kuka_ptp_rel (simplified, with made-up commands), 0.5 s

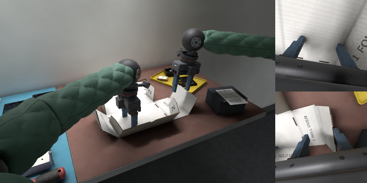R joints 95 27 -86 92 98 -88 65, 812 16 902, 0 14 -99, 2 -99 -14, 61. L joints 104 51 -105 104 97 -84 -38, 779 273 835, 0 0 -100, -100 -1 0, 80. Torso joints 463. Base. Camera 218 493 1317, 79 -36 -50, -42 -91 0

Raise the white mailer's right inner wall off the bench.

R: PTP_REL {A1 -0.23, A2 0.67, A3 0.77, A4 0.11, A5 1.17, A6 1.61, A7 -0.49}
R: GRIP(60.0)
L: PTP_REL {A1 0.06, A2 -0.09, A3 0.03, A4 -0.08, A5 0.07, A6 -0.11, A7 0.00}
SET_torso({t1 -1.3})
